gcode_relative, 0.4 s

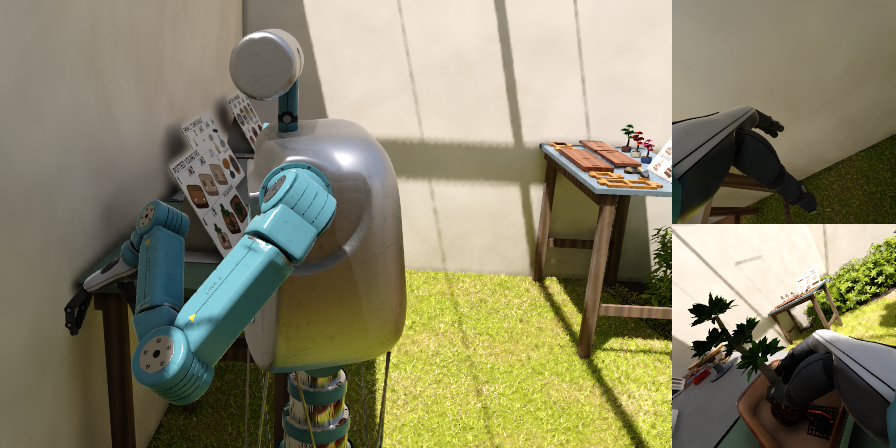R 23 -919 78, 15 -95 -28, -99 -16 0, 13, tips 16 29 124, 22 56 126, 4 57 125. L 395 109 121, 0 0 -100, -100 0 0, 96, tips 15 12 123, 21 -106 124, 4 -106 125. Base. Camera 151 1268 678, -13 -94 -30, -99 13 4

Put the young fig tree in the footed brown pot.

T1 G91 G1 X0.0 Y0.0 Z0.0 A0.0 B0.0 C0.0 S22.7
T1 M100 (thumb) 1.0 -6.8 0.2
T1 M100 (index) 0.3 11.1 0.0
T1 M100 (middle) -0.1 7.8 0.3
